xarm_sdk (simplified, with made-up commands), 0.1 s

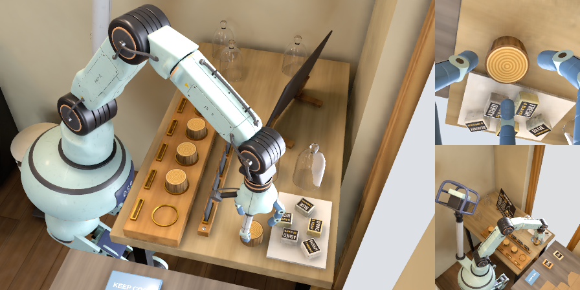R 459 -206 64, -1 0 -100, 18 98 0, 69, tips 0 -43 147, 37 21 147, -37 21 147. Base. Camera 524 -864 1013, -16 67 -72, 97 23 0
arm.set_servo_cartesian([458.8, -205.5, 64.0, 179.9, -0.4, 169.6])
arm.set_gripper_position(414)
arm.move_thumb(0.0, -42.5, 147.0)
arm.move_index(37.1, 21.5, 146.9)
arm.move_middle(-36.8, 21.2, 146.7)
base.move(0.0, 0.0, 0.0)

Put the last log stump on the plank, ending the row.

arm.set_servo_cartesian([458.1, -205.6, 60.6, 179.9, -0.2, 169.6])
arm.move_index(36.9, 21.5, 147.0)
arm.move_middle(-36.7, 21.4, 146.8)
base.move(-0.1, -0.1, 0.0)
